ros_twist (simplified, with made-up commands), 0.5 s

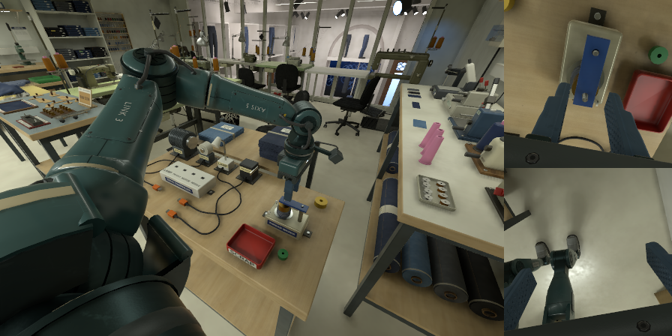R 378 -332 181, 0 0 -100, 0 -100 0, 110. L 469 249 137, -1 1 -100, -99 -16 1, 36. Base. Head 42 35. Camera 95 59 500, 61 55 -57, 67 -74 0

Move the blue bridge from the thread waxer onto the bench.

right_twist: {linear: {x: 0.000, y: 0.000, z: 0.000}, angular: {x: 0.00, y: 0.00, z: 0.00}}
right_gripper: {position: 0.110}
left_twist: {linear: {x: 0.006, y: -0.024, z: -0.043}, angular: {x: 0.00, y: 0.00, z: 0.03}}
left_gripper: {position: 0.036}
cmd_vel: {linear: {x: 0.000, y: 0.000}, angular: {z: 0.000}}
head: {pan: 0.00, tilt: 0.00}
